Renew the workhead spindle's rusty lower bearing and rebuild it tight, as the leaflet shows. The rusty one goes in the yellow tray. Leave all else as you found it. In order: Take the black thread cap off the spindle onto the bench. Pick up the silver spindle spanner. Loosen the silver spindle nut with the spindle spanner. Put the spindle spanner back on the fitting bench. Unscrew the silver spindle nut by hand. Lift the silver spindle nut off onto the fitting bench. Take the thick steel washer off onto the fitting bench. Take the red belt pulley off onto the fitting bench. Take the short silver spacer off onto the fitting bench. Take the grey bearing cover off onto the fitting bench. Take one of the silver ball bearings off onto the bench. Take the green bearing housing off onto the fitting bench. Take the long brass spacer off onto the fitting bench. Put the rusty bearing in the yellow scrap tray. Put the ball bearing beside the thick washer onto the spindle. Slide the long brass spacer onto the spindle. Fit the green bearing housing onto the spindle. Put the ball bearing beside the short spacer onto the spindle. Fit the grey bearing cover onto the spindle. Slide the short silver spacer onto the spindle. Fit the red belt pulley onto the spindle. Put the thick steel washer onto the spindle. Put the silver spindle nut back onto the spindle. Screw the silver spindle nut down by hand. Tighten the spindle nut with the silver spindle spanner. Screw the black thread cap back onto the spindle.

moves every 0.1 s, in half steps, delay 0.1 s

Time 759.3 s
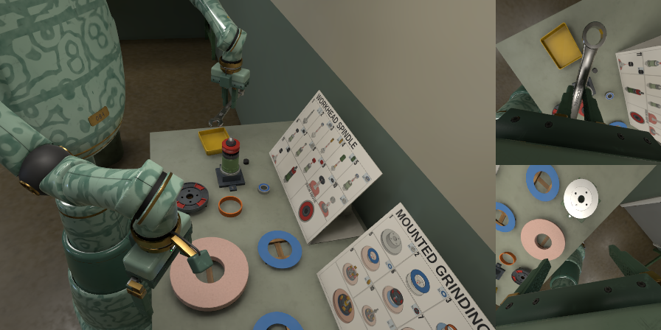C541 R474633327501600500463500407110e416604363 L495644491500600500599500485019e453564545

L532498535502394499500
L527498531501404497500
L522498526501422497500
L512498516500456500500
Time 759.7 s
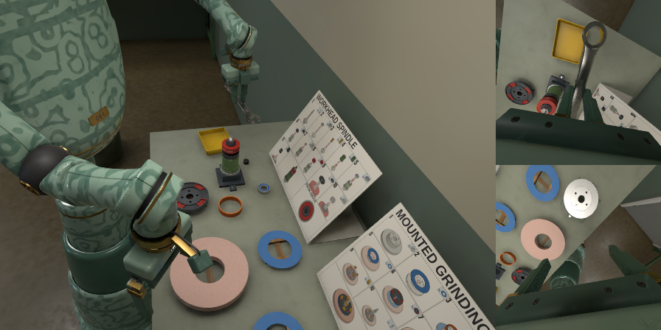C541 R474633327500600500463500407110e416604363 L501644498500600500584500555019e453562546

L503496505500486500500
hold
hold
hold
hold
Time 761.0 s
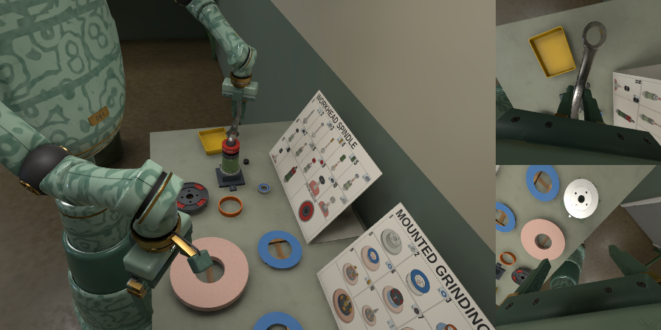C541 R474633327500600500463500407110e416604363 L500660496500600500598500482019e453573541

L506500487500506500500
L512498493500508500500
L518498494498510501500
L519498493500512500500
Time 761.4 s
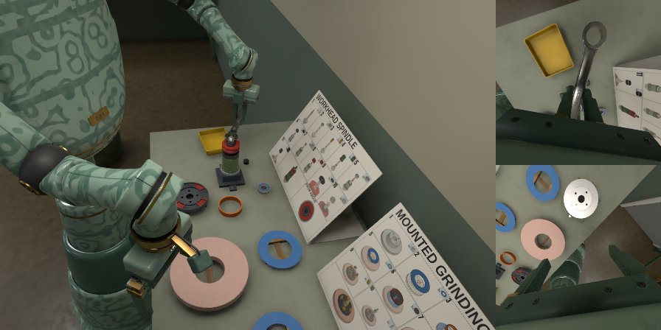C541 R474633328501600500463500407110e416604363 L502660494499600500597501474019e454575539

L523496491499516498500
L525496488499518498500
L524498486499520498500
L523498484499520498500
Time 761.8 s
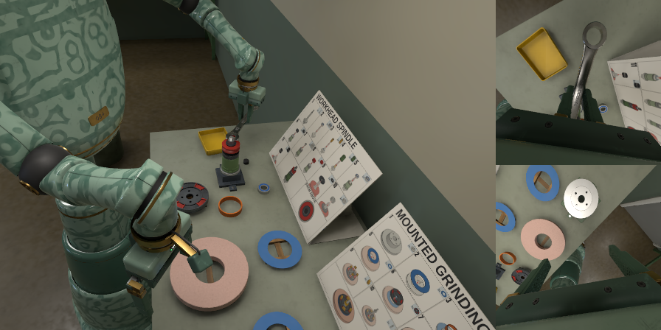C541 R474633328500600500463500407110e416604363 L507660493500600501591501459019e456577536

L521498481497520499500
L520498479499518498500
L515498482500514500500
L508498486500508500500
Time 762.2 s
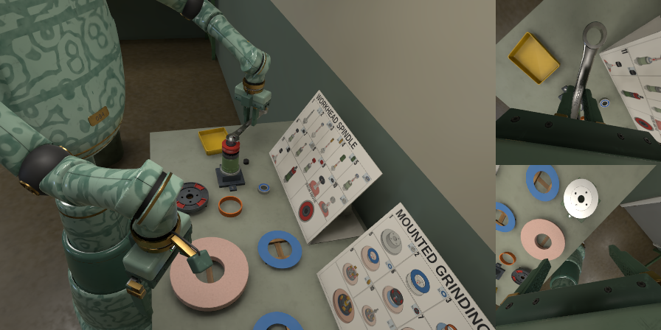C541 R474633327501600500463500407110e416604363 L511660489499600501584501445019e459580532

L496498486499498498500
L487498485499490498500
L489498493
hold
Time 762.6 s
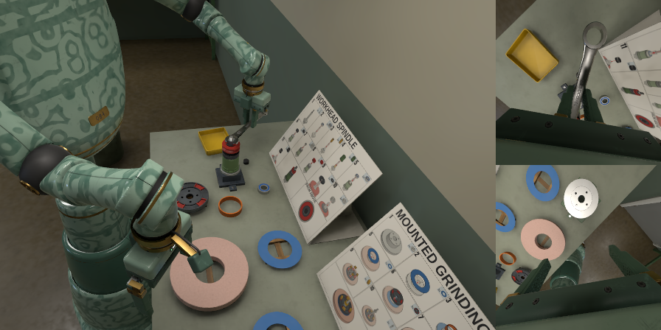C541 R474633327501600500463500407110e416604363 L510660486500600501585500447019e459580532

hold
L499498498
L497498499500496500500
L489498504500486500500
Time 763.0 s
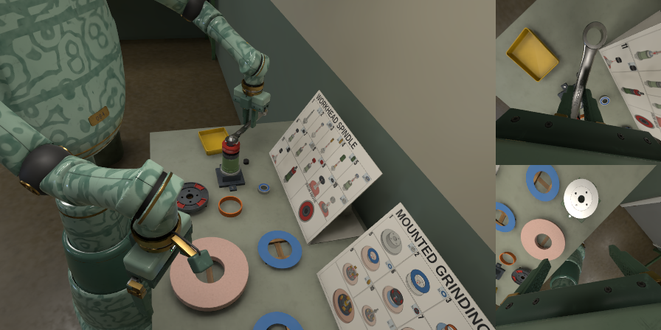C541 R474633327500600500463500407110e416604363 L510660487500600500585500448019e459580532

L477498509500474500500
L473498509500470500500
L472498507498470501500
L467498507498468501500
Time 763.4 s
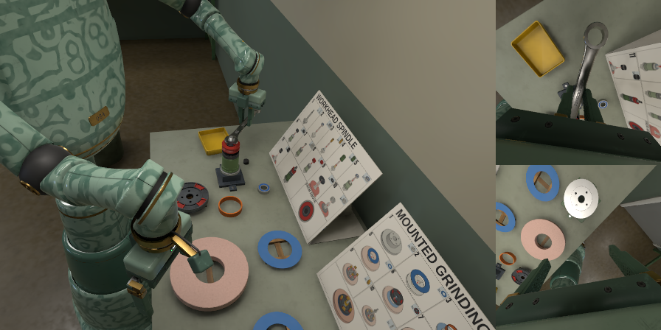C541 R474633327500600500463500407110e416604363 L505660489501600500594499465020e456578536

L465498507501466502500
L465498504501468502500
L466498501499468503500
L468498500498468501500
